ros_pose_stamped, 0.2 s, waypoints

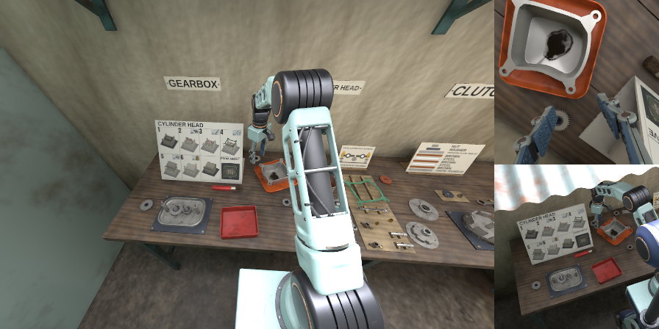R 613 119 106, -1 0 -100, -80 61 0, 67. Base. Camera 0 139 685, 69 4 -73, 5 -100 0
pose: {position: {x: 0.6126, y: 0.1186, z: 0.1061}, orientation: {x: 0.444, y: -0.896, z: -0.002, w: 0.002}}
gripper: {position: 0.0666}
base: {forward: 0.0000, left: 0.0000, turn_left: 0.000}

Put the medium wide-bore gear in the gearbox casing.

pose: {position: {x: 0.6517, y: 0.1178, z: 0.0741}, orientation: {x: 0.424, y: -0.905, z: 0.000, w: -0.002}}
base: {forward: -0.0002, left: 0.0002, turn_left: 0.000}
